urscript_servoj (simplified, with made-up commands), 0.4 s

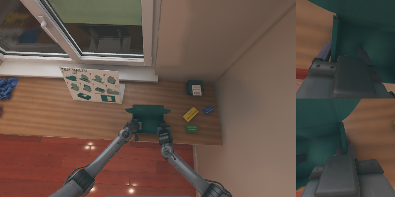R joints -9 9 -43 73 33 -26 20, 384 -113 769, 66 -4 -75, -1 -100 4, 13. L joints 0 10 -40 74 0 -57 39, 374 90 757, 24 -2 -97, -3 -100 2, 79. Torso joints 698. Base. Head 0 69. Camera 216 0 1725, 36 0 -93, 0 -100 0
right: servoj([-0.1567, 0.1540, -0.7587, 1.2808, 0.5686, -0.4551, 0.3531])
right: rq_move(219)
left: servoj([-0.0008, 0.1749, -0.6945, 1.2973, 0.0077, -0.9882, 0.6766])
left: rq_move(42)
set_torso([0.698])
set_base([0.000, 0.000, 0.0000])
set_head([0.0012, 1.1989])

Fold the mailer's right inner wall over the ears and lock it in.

right: servoj([-0.1382, 0.1270, -0.7650, 1.2018, 0.5822, -0.4068, 0.3607])
right: rq_move(227)
left: servoj([0.0123, 0.1743, -0.7301, 1.2704, 0.0474, -0.9846, 0.6768])
left: rq_move(39)
set_torso([0.696])
set_base([0.000, 0.000, 0.0002])
set_head([0.0033, 1.1990])
